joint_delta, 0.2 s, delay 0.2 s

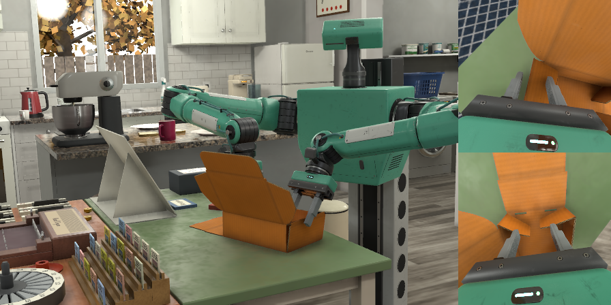R joints 102 30 -104 108 98 -79 -13, 528 -80 76, 1 1 -100, -100 1 0, 60. L joints 98 39 -105 126 49 -77 97, 563 119 77, 63 -3 -78, 0 -100 4, 46. Torso joints 517. Base. Camera 1717 887 457, -75 -64 -15, -65 76 -4

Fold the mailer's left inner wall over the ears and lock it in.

R494495497490498501494501 L482494482488473501500489 T498 B500500500
